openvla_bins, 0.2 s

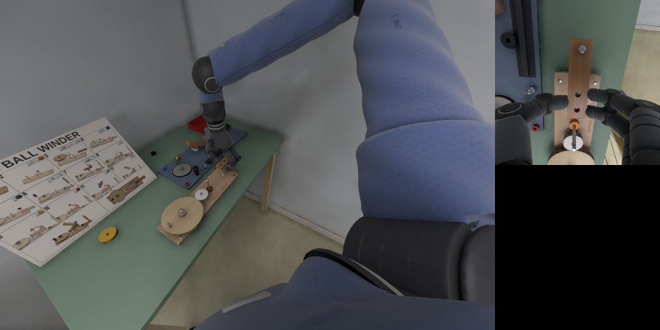R -106 -2 710, 2 73 69, 86 33 -38, 27, tips 0 -25 158, 15 24 160, -15 24 159. Base. Camera 578, 0 -71 -70

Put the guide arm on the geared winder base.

128 134 133 128 128 128 20 128 128 128 128 128 128 128 128 128 128 128 128
